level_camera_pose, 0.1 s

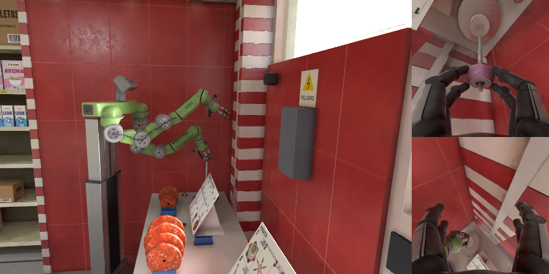R 99 171 1925, 48 55 68, 82 0 -58, 126, tips 18 -74 147, 18 74 147, -18 74 147, -18 -74 147. L 12 523 2021, 35 89 28, -59 -2 81, 39, tips 19 27 146, 18 -28 146, -18 -29 146, -18 28 146. Base. Camera 864, 0 17 98, 100 -1 0
R525543731548555568582500442126t500500500i500500500m500500500r500500500 L503631755535589528441498581039t500500500i500500500m500500500r500500500 B500500500

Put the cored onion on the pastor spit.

L503641755535589528441498581024t499491497i501511497m501512497r501488497
